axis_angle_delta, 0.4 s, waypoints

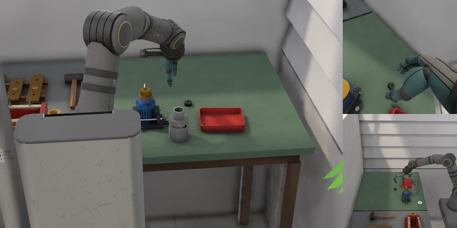R 517 -214 121, 0 0 -100, 98 -20 0, 51, tips 12 7 104, 20 71 105, 5 72 105. Base. Camera -970 -88 935, 84 -7 -53, -9 -100 -1

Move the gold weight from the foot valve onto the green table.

position: -5.6 7.9 3.9; rotation: 0.03 0.02 -1.00 8.8; thumb: 0.0 0.0 0.0; index: 0.0 0.0 0.0; middle: 0.0 0.0 0.0
base: 0.0 0.0 0.0
